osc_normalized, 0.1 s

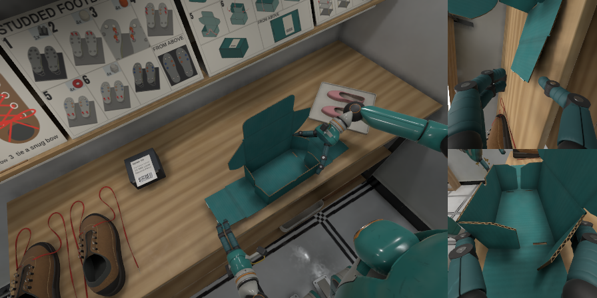R 501 -115 850, -2 89 -46, 100 3 1, 126, tips 0 -84 141, 12 83 141, -12 83 141. L 396 266 861, 92 -13 -38, -39 -13 -91, 54, tips 0 36 145, 12 -35 147, -12 -35 147. Base. Camera 203 299 1636, 51 -19 -84, -48 -87 -10

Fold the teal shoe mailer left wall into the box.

[0.000, 0.000, 0.000, 0.000, 0.000, 0.000, -1.00, 0.000, 0.010, 0.000, 0.000, -0.010, 0.004, 0.000, 0.000, 0.000, 0.009, -0.003, 0.000, 0.000, 0.000, 0.000, 0.14, 0.000, 0.000, 0.000, 0.000, 0.000, 0.000, 0.000, 0.000, 0.000, 0.000, 0.000, 0.000]
